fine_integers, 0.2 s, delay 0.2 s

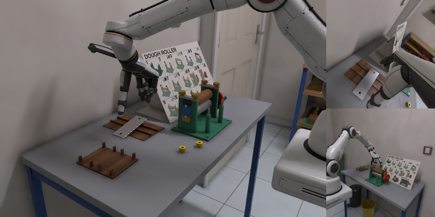R 706 141 115, 5 5 -100, 14 -99 -4, 136, tips 21 -16 175, 34 149 177, 9 149 178, -14 57 93, -30 55 84. Base. Camera 51 881 496, 54 -76 -38, -81 -58 1
70567,14136,11452,-30900,-2227,-858,13630,2131,-1574,17519,3363,14860,17707,913,14909,17808,-1378,5693,9349,-3023,5548,8432,0,0,0

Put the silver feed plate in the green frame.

71220,14774,6999,-31513,-484,-3,13630,2140,-1575,17522,3382,14848,17756,930,14961,17838,-1390,5708,9279,-2997,5548,8445,2,-12,-4
